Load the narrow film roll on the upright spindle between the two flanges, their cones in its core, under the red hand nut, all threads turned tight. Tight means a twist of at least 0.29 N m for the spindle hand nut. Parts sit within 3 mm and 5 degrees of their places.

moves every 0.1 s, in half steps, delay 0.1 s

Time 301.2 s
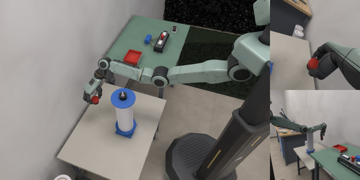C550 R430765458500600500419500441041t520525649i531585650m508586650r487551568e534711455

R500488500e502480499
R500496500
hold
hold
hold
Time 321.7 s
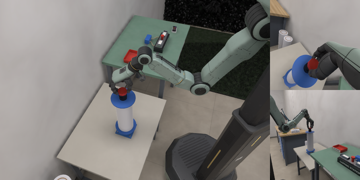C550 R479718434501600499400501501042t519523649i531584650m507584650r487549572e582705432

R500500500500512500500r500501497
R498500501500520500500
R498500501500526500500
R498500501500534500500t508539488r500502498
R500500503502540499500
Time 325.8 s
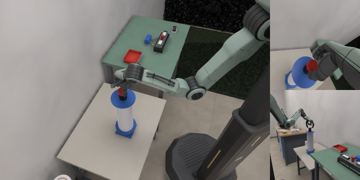C550 R479713434495600499463498593060t519516648i531595650m508596650r487548579e571699420

R547444499502500533500
R558450497502500533500
R558460497502500530500
R551470498501500523500
R538480499500500516500
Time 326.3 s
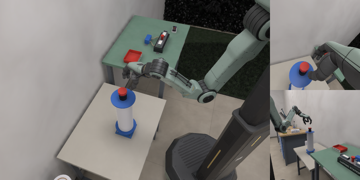C550 R491699434466594501465486593060t519516648i531595650m508596650r487548579e588707421

R524488500501500510500
R513494500
hold
hold
hold
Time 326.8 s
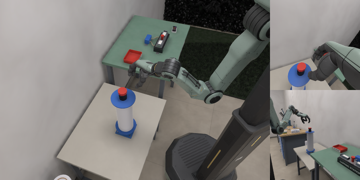C550 R497695433458591501466483593060t519516648i531595650m508596650r487548579e595709422

hold
hold
hold
hold
hold
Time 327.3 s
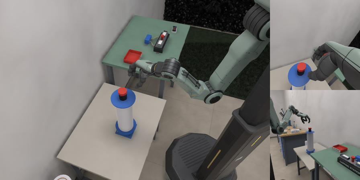C550 R497695433459591501466483593060t519516648i531595650m508596650r487548579e595709422

hold
hold
hold
hold
hold
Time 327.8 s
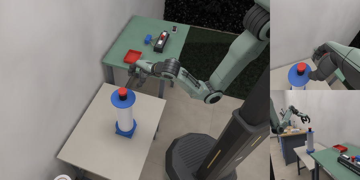C550 R497695433459591501466483593060t519516648i531595650m508596650r487548579e595709422

done
